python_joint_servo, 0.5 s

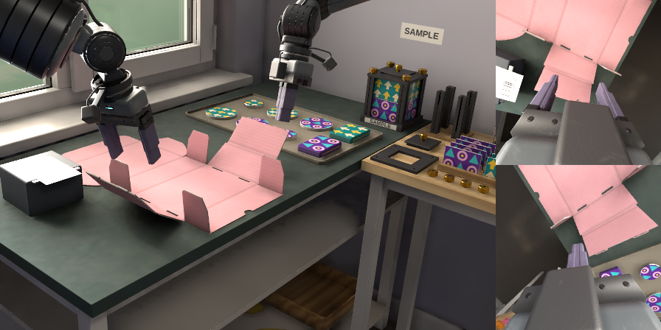R joints -26 47 -23 123 -61 -43 36, 146 -196 890, -6 30 -95, 93 -34 -17, 0. L joints -10 43 -32 118 -70 -46 39, 208 175 892, -4 -26 -96, -97 -22 10, 75. Torso joints 683. Base. Camera -604 844 1330, 58 -71 -40, -76 -64 4
right.servo_j([-0.459, 0.818, -0.402, 2.146, -1.070, -0.758, 0.620])
right.gripper.move(0.000)
left.servo_j([-0.166, 0.754, -0.555, 2.063, -1.227, -0.796, 0.677])
left.gripper.move(0.075)
torso.move(0.683)
base.move(0.000, 0.000, 0.000)

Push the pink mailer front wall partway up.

right.servo_j([-0.491, 0.784, -0.752, 2.176, -0.479, -1.129, -0.092])
right.gripper.move(0.003)
left.servo_j([-0.015, 0.427, -0.801, 1.893, -1.355, -1.226, 0.642])
